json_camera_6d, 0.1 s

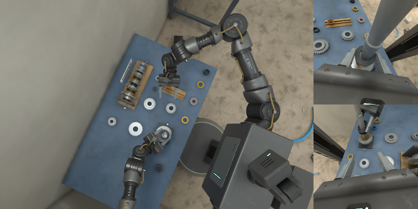R 60 -47 1033, -5 83 56, -100 -7 1, 69. L 41 177 1084, 62 -37 69, 59 81 -9, 58. Camera 1231, 0 -11 -99
{"right": {"position": [0.060, -0.047, 1.033], "rotation": [-0.045, 0.553, -0.832, -0.998, -0.070, 0.007], "gripper": 0.069}, "left": {"position": [0.041, 0.177, 1.084], "rotation": [0.522, -0.461, -0.718, 0.586, 0.805, -0.091], "gripper": 0.058}}

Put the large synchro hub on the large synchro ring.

{"right": {"position": [0.060, -0.047, 1.033], "rotation": [-0.044, 0.554, -0.832, -0.998, -0.070, 0.006], "gripper": 0.069}, "left": {"position": [0.041, 0.180, 1.103], "rotation": [0.522, -0.461, -0.717, 0.586, 0.805, -0.091], "gripper": 0.044}}
